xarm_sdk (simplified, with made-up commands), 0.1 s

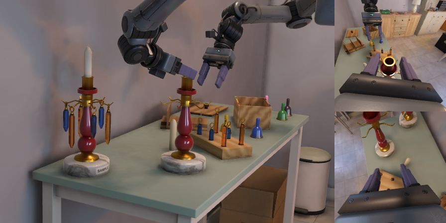R 413 -130 236, 16 60 -78, 97 -26 0, 56. L 438 90 297, -47 -81 -36, -84 54 -11, 56. Base. Camera 21 1584 518, 29 -93 -22, -95 -31 4
right.set_servo_cartesian([412.9, -129.6, 236.5, -180.0, -38.7, 75.1])
right.set_gripper_position(505)
left.set_servo_cartesian([438.4, 89.8, 297.1, -163.6, -68.0, -137.8])
left.set_gripper_position(504)
base.move(0.0, 0.0, 0.0)

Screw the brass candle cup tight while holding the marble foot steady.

right.set_servo_cartesian([413.0, -129.6, 236.6, -180.0, -38.7, 75.1])
left.set_servo_cartesian([439.0, 89.7, 301.8, -162.8, -60.1, -143.0])
base.move(0.0, 0.2, 0.0)
